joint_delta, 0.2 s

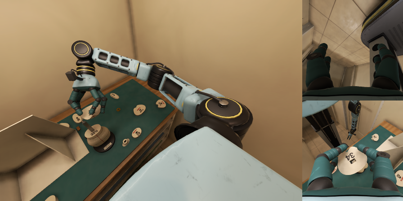R joints 72 25 -58 76 123 -107 11, 420 -41 1160, -60 51 -61, 65 76 0, 22, tips 19 -20 130, 19 18 130, -19 43 131, -19 -42 131. L joints -7 20 -83 24 -85 21 -60, -78 289 505, -42 -12 -90, 62 -76 -19, 112, tips 19 66 131, 19 -66 131, -19 -66 131, -19 66 131. Torso joints 783. Base. Head -46 50. Camera 106 -55 1478, 44 -46 -77, -72 -70 0

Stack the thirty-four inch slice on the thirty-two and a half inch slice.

R559376441347493461406499t500500500i500500500m500490500r500510500 L499496504493504500492500 B500500500
